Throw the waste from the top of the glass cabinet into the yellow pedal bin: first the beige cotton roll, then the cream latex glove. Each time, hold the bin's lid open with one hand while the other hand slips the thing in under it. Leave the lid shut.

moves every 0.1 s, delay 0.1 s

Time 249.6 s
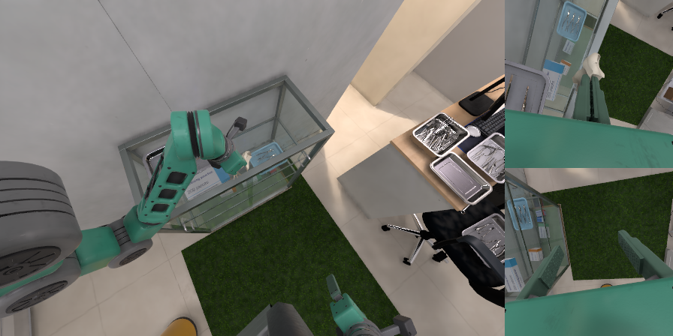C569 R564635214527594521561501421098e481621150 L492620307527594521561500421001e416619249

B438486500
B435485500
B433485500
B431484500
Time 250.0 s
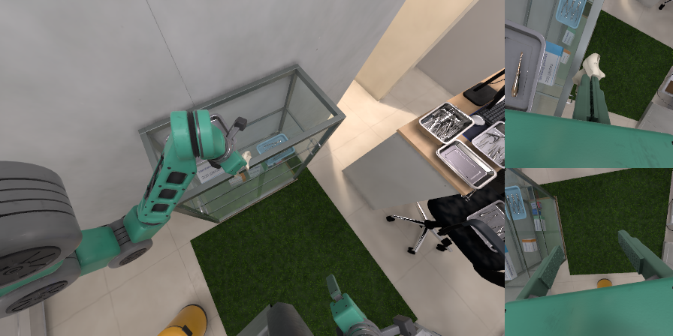C569 R564635214527594521561501421098e481621150 L492620307527594521561500421001e416619249

B431484500
B429484500
B428483500
B426483500
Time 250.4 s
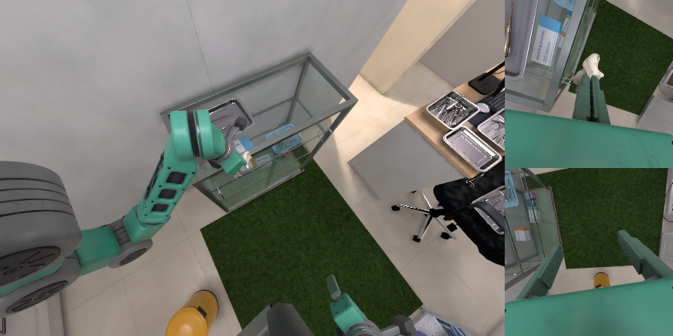C569 R564635214527594521561500421098e481621150 L492620307527594521561500421001e416619249

B425483500
B425483500
B424482500
B424482500
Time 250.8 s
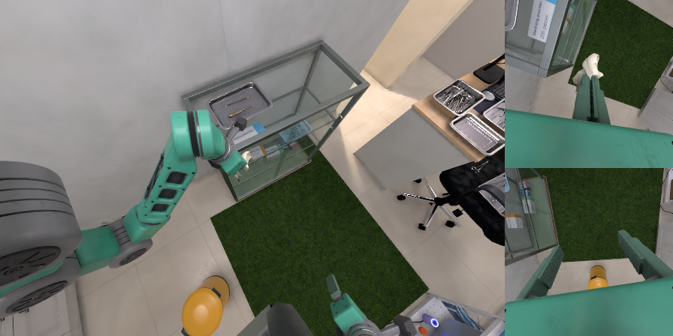C569 R564635214527594521561501421098e478621147 L492620307527594521561500421001e413619245

B424482500
B426483500
B427483500
B427483500
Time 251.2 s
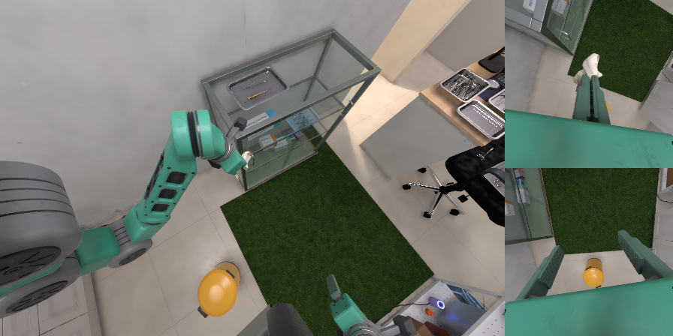C569 R564635214527594521561501421098e481621150 L492620307527594521561500421001e416619249

B428483500
B429484500
B431484500
B433485500
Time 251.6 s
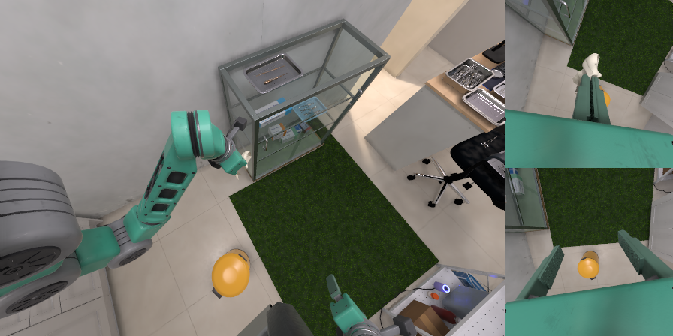C569 R564635214527594521561500421098e481621150 L492620307527594521561500421001e416619249

B436485500
B437486500
B440486500
B443487500
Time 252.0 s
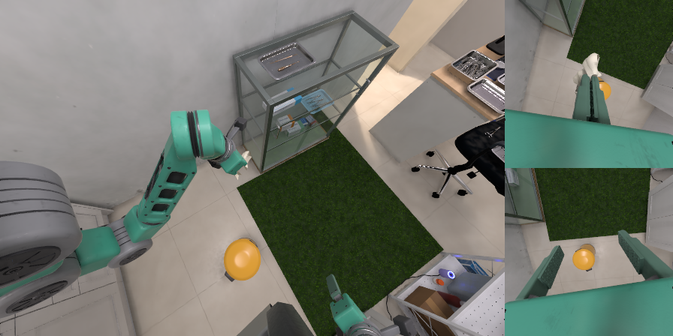C569 R564635214527594521561500421098e481621150 L492620307527594521561500421001e416619249

B446487500
B449488500
B453489500
B457490500
